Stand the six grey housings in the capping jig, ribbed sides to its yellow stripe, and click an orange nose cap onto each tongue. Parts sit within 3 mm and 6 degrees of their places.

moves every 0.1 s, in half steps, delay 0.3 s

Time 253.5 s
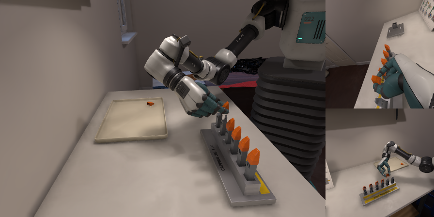C526 R539557368586551504498511401007t514531624i515562625m507545562r490543555l478542551e553551445

R506504502500498502500
R506510502
R504514500
R502518500500498500500
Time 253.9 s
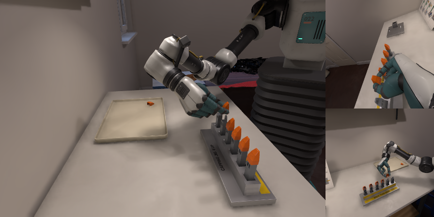C526 R539557368586551504498511401007t514531624i515562625m507545562r490543555l478542551e553551445

R502518500
R502518502
R502516502
R502512502
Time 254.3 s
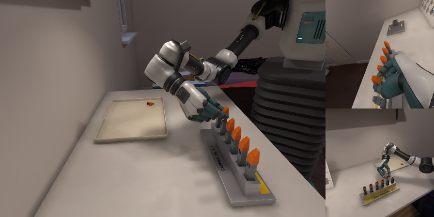C526 R539561368586551506500511401007t514531624i515562625m507545562r490543555l478542551e554552444

R502508500
Rt503518494i503483494
Rt503521492i504480492
R502498502t503524490i504477490
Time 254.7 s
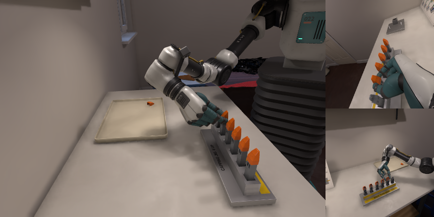C526 R539564368586551506500511401007t515531624i515562625m507545562r490543555l478542551e554552444

R504492502t502527489i503474489
R504482502t502530487i503471486
R504476502t503528488i503472487
R502476502t503523491i502477490
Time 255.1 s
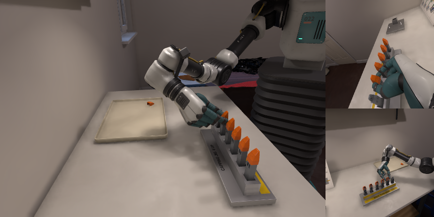C526 R539564368586551506500511401006t517532624i518561625m507545562r490543555l478542551e554552444

R502482500t503516495i502484495r499501500l501500499
R502488500t502513496i498486495
Rt503517494i493483493
Rt504512496i499489496
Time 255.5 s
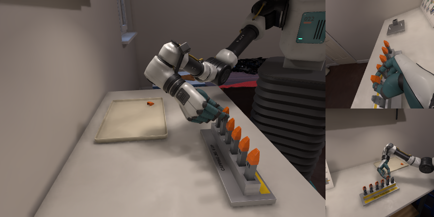C526 R539561368586551506500511401005t516532623i525560625m507546562r490543555l478542551e554552444

Rt500504499i501495498l500500501
Rt498495503i499505503m500498512r501497511l501497509
Rt498496503i499504503l501497509
Rt498491502i498509502m500499506r500499505l501499505
R502496500t499484501i499515500m500500502r500500502l500500502
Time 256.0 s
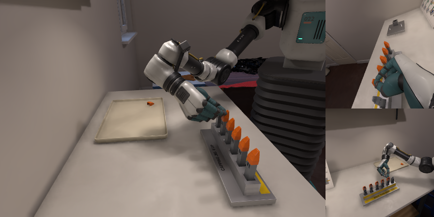C526 R539560368586551506500511401000t517540621i517552622m507545562r489544555l478542550e554551444

R500496500t499483500m500500501
R498496500t500491500
Rt500499500
hold
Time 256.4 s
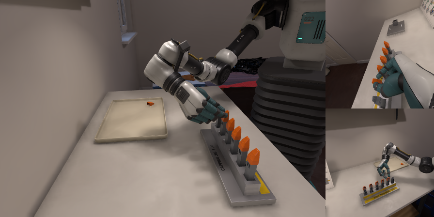C526 R539560368586551506500511401007t515531624i515561625m507543572r490541564l479539558e553551444

hold
hold
R504498502498500502500t501502500
R506502502496500502500t501510498i501493499m500500499r500500499l500500499
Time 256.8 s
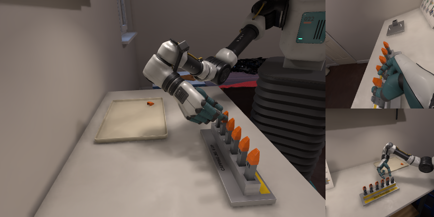C526 R538560368586551506500511401019t515523624i515570625m507543574r490541566l478539559e553551444

R506506500494498502500t500503500i499497500m500500501r500499500l501500500
R506508500492496504500t501510498i501492498m500500499r500500499
R506508500490496504500t500497501i500502501m499500501r500500501l500500501
R508508502490496504500t500508498i501492498m500500499r500500499l500500499
R506506502492496502500t499494501i499503501m500500501r500500501l500500501
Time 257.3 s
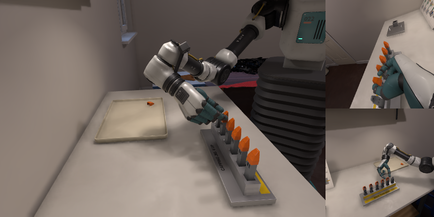C526 R539561368585552505500509400010t515529623i516566625m507543573r490540565l479539559e554552444

R504504500494498502500i499503501
Rt499494501i499505501l500500501
R504498500t500498501
Ri500501500
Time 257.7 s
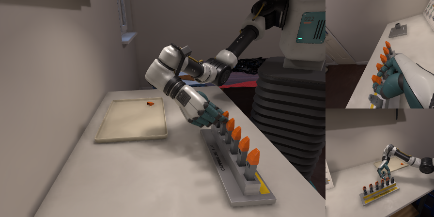C526 R539563368584555504503502400007t516531623i516563624m507543573r490540565l479539559e554553445

hold
Ri500499500
Rt500507499i500496500
Ri500496500
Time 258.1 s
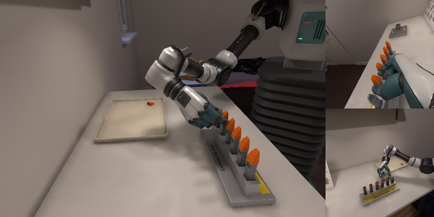C526 R539564368583555503503501400015t515525625i515568625m507543574r490540566l479539560e554553445

Rt500506500i500496500
Rt500504500i500495500
Rt501505498i501493498r500500499l500500499
Rt502517493i503482493m500500497r500500497l501500498
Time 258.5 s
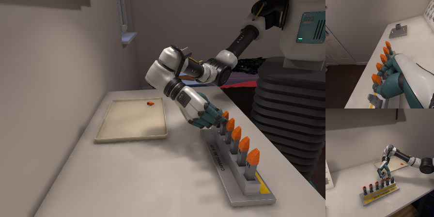C526 R539564368583555503503501400008t515531624i515565625m507543574r490540566l479539560e554553445

Rt503529487i505472487l501500497
Rt503531486i505471486m500500497r500500497
Rm500500497r500500497l501500497
Rm500500497
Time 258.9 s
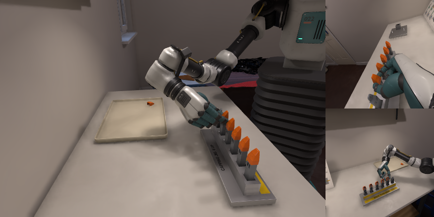C526 R539564368583555503503501400006t515532624i516562625m507543573r490540564l479539558e554553445

Rm500500497r500500497l500500498
Rt504530487m500500497r499500497l500500498
hold
Rm500500497r500501497l500501498
R504500502498500498500
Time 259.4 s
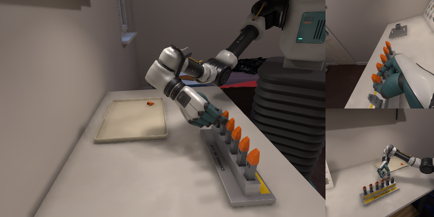C526 R539564368583555503503501400005t515533623i517562625m507543569r491540561l479539555e554553445

R504504502
R502508504498500496500i504471486m500501498r499501499l500501499
R502508504
hold
